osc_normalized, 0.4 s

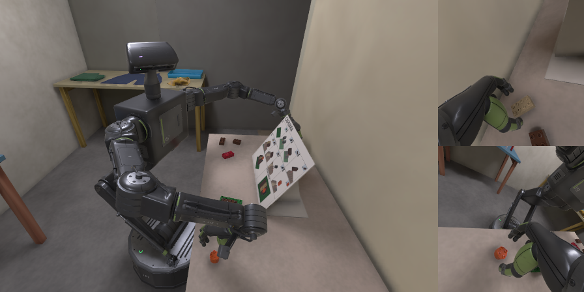R 454 -327 55, 0 -1 -100, -97 24 0, 62, tips 15 9 125, 24 85 125, 6 85 125, -10 40 66, -21 39 60. L 587 477 60, 1 0 -100, -94 34 -1, 62, tips 15 -9 124, 23 -85 125, 6 -85 125, -10 -40 66, -22 -39 60. Base. Camera 607 -697 680, -32 79 -52, 92 39 2

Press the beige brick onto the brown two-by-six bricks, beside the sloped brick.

[-0.002, -0.010, -0.005, 0.000, 0.000, 0.000, -0.29, 0.000, 0.000, 0.000, 0.000, 0.000, 0.000, 0.000, 0.000, 0.000, 0.000, 0.000, 0.000, 0.000, 0.000, 0.000, -0.003, -0.002, -0.012, 0.000, 0.000, 0.000, -0.28, 0.000, 0.000, 0.000, 0.000, 0.000, 0.000, 0.000, 0.000, 0.000, 0.000, 0.000, 0.000, 0.000, 0.000, 0.000, 0.000, 0.000, 0.000]
